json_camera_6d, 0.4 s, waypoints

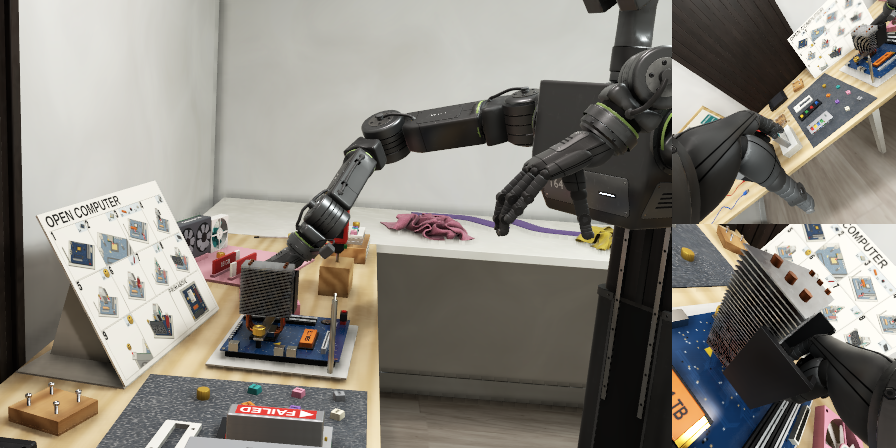R -123 159 1435, -7 98 20, -99 -4 -17, 3, tips 3 29 105, 20 51 105, 6 37 58, -9 34 52, -19 34 47. L 240 5 865, -7 98 20, 100 7 -2, 81, tips 13 10 103, 18 -89 104, 3 -90 105, -11 -90 102, -24 -88 86. Base. Camera 513, 6 -98 -20
{"right": {"position": [-0.123, 0.159, 1.435], "rotation": [0.156, 0.209, -0.965, -0.985, -0.038, -0.167], "gripper": 0.003, "thumb": [0.003, 0.029, 0.105], "index": [0.020, 0.051, 0.105], "middle": [0.006, 0.037, 0.058], "ring": [-0.009, 0.034, 0.052], "little": [-0.019, 0.034, 0.047]}, "left": {"position": [0.240, 0.005, 0.865], "rotation": [0.036, -0.199, 0.979, 0.997, 0.073, -0.022], "gripper": 0.081, "thumb": [0.013, 0.010, 0.103], "index": [0.018, -0.089, 0.104], "middle": [0.003, -0.090, 0.105], "ring": [-0.011, -0.090, 0.102], "little": [-0.024, -0.088, 0.086]}, "base": [0.000, 0.000, 0.000]}

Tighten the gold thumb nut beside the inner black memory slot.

{"right": {"position": [-0.124, 0.159, 1.436], "rotation": [0.157, 0.209, -0.965, -0.985, -0.037, -0.168], "gripper": 0.000, "thumb": [0.017, 0.043, 0.100], "index": [0.016, 0.039, 0.100], "middle": [0.006, 0.037, 0.058], "ring": [-0.009, 0.034, 0.052], "little": [-0.018, 0.034, 0.047]}, "left": {"position": [0.240, 0.004, 0.866], "rotation": [0.036, -0.199, 0.979, 0.997, 0.073, -0.022], "gripper": 0.081, "thumb": [0.013, 0.010, 0.103], "index": [0.018, -0.089, 0.104], "middle": [0.003, -0.090, 0.105], "ring": [-0.011, -0.090, 0.102], "little": [-0.024, -0.088, 0.086]}, "base": [0.000, 0.000, 0.000]}
